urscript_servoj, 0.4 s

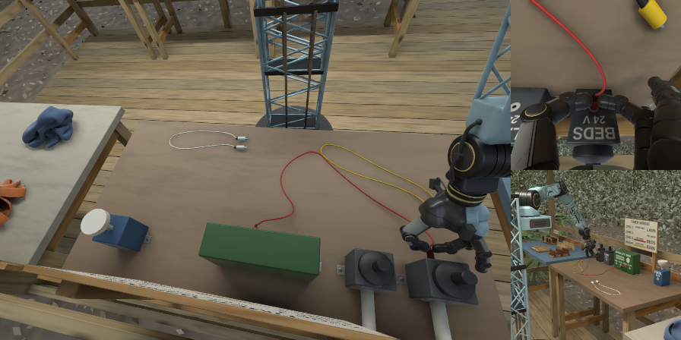R joints -42 77 -19 79 35 7 -81, 809 376 52, 41 2 -91, 3 100 4, 6, tips 0 -18 159, 30 95 176, 0 12 161, -30 95 176. Torso joints 812. Camera 968 37 698, -48 -17 -86, -13 98 -13
servoj([-0.7393, 1.3462, -0.3263, 1.3714, 0.6105, 0.1141, -1.4114])
rq_move(244)
set_thumb([0.000, -0.018, 0.159])
set_index([0.030, 0.095, 0.176])
set_middle([0.000, 0.012, 0.161])
set_ring([-0.030, 0.095, 0.176])
set_torso([0.812])

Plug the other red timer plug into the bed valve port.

servoj([-0.7328, 1.3558, -0.3331, 1.3451, 0.6069, 0.1266, -1.4104])
rq_move(255)
set_thumb([0.000, 0.001, 0.147])
set_middle([0.000, -0.014, 0.142])
set_ring([-0.030, 0.095, 0.177])
